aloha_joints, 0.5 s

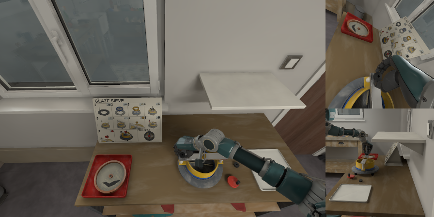R joints 29 51 -55 104 65 -47 -21, 464 -121 152, 0 -1 -100, 52 86 0, 22, tips 15 27 124, 24 63 125, 7 65 125, -10 42 56, -22 41 51. Torso joints 857. Base. Camera 134 -8 821, 70 -3 -71, -4 -100 0
[0.511, 0.892, -0.961, 1.807, 1.132, -0.816, -0.367, 0.23, 0.015, 0.027, 0.124, 0.024, 0.063, 0.125, 0.007, 0.065, 0.125, -0.010, 0.042, 0.056, -0.022, 0.041, 0.051, 0.857, 0.000, 0.000, 0.000]

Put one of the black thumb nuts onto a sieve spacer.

[0.250, 0.746, -0.762, 1.987, 0.313, -1.076, 0.666, 0.07, 0.018, 0.042, 0.120, 0.023, 0.055, 0.123, 0.006, 0.060, 0.123, -0.011, 0.043, 0.056, -0.021, 0.041, 0.052, 0.857, 0.000, 0.000, 0.000]
